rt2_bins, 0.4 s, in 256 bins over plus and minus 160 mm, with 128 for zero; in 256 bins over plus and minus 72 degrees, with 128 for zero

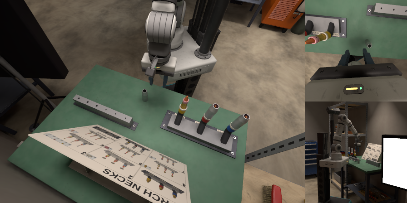R 245 323 177, -1 0 -100, 85 -53 -1, 41. Base. Camera 384 658 609, -18 -51 -84, -95 32 1

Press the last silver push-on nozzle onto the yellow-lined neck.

0 156 95 87 128 128 116 159 128 128 128
